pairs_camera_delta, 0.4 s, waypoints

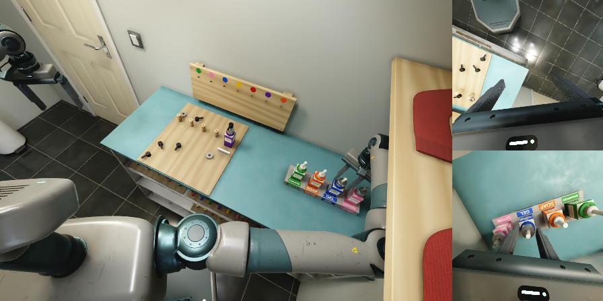R 495 134 856, -4 57 82, -60 -67 43, 46. L -658 -179 803, -4 57 82, -99 7 -9, 128. Base. Camera 894, 4 -56 -82

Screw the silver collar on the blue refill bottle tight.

R: position x=+0 y=+0 z=+0 rotation rx=-0.2 ry=+2.0 rz=+3.1 grip=-16 | L: position x=-1 y=+0 z=+0 rotation rx=+0.1 ry=+0.0 rz=+0.0 | base forward=+0 left=+0 turn_left=+0.1
